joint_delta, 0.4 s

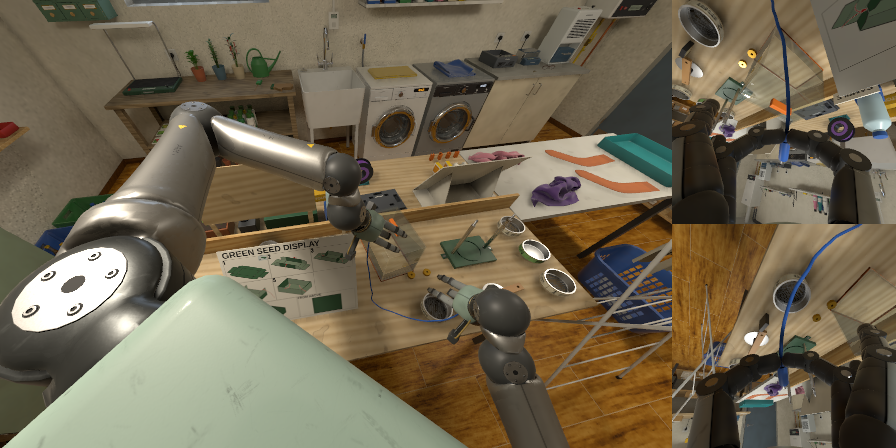R joints 6 23 -37 128 15 -100 -52, 475 -136 244, 45 -4 -89, 17 98 4, 0, tips 0 -13 129, 23 86 141, 0 6 132, -23 85 141. L joints 88 49 -97 132 -71 -40 75, 513 157 320, 57 -11 -82, 7 99 -9, 0, tips 0 12 129, 23 -78 145, 0 -6 131, -23 -78 145. Torso joints 916. Base. Camera 119 41 837, 53 34 -78, 53 -85 0

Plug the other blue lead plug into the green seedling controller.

R490480618530499525334499t500503498i500500500m500494496r500501499 Lt500495497i500500500m500508495r500500500 B500500500
